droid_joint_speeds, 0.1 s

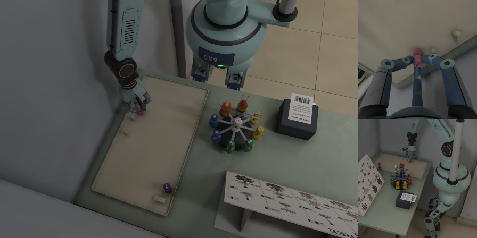R joints 30 39 115 6 22 35, 377 -226 847, 0 0 -100, 34 -94 0, 17, tips 0 -16 146, 16 9 146, -13 8 146. Torso joints 313. Base. Camera 770 129 1677, -41 -20 -89, -32 95 -7

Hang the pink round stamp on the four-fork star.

[0.00, 0.00, 0.00, 0.00, 0.00, 0.00, 0.99, 0.000, 0.000, 0.000, 0.000, 0.000, 0.000, 0.000, 0.000, 0.000, 0.000, 0.000, 0.000, 0.00]
